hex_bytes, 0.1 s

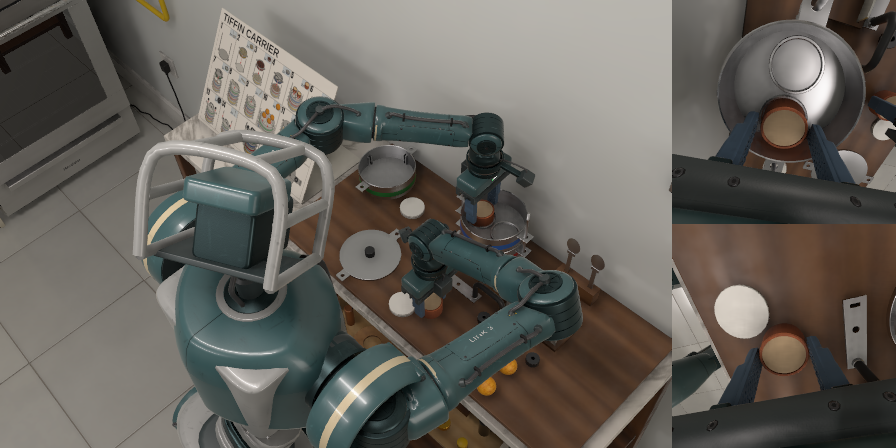R 56 1336 838, 0 100 0, 75 0 67, 51. L 171 1229 987, 1 100 0, -72 0 -69, 56. Base. Camera 1378, -8 78 62, 99 10 0

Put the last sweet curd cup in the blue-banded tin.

800800800800800800E728057FE6D08008008007E2800800800
